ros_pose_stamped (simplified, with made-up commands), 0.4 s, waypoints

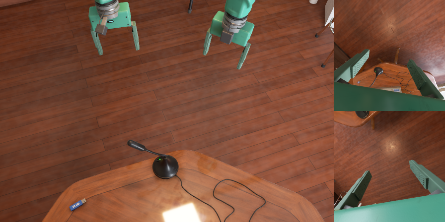R 380 -286 278, 11 6 -99, -23 -97 -9, 104. L 505 12 256, 0 -10 -100, 72 69 -7, 104. Camera 1163 -400 1039, -54 19 -82, 33 94 0
right_pose: {position: {x: 0.3796, y: -0.2861, z: 0.2776}, orientation: {x: -0.991, y: 0.120, z: -0.050, w: 0.039}}
right_gripper: {position: 0.1040}
left_pose: {position: {x: 0.5055, y: 0.0123, z: 0.2557}, orientation: {x: 0.393, y: 0.918, z: -0.046, w: 0.019}}
left_gripper: {position: 0.1040}

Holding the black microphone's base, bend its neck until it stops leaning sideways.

right_pose: {position: {x: 0.3892, y: -0.2885, z: 0.2827}, orientation: {x: -0.988, y: 0.138, z: -0.057, w: 0.045}}
right_gripper: {position: 0.0640}
left_pose: {position: {x: 0.5106, y: 0.0042, z: 0.2567}, orientation: {x: 0.336, y: 0.940, z: -0.048, w: 0.030}}
left_gripper: {position: 0.0640}
